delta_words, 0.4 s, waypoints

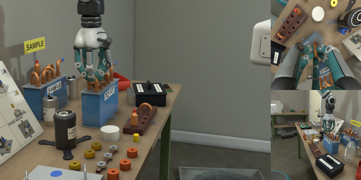R -126 253 995, 1 100 2, -94 0 35, 22, tips 0 -21 145, 15 -5 146, 8 10 147, -14 18 146, -10 -3 146. Base. Camera 414, 0 29 96, 100 -1 0

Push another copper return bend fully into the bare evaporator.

R right 1 near 1 tipaway 0 open 3t500499500i501500500m501502500r499501500l498500500 B500500500
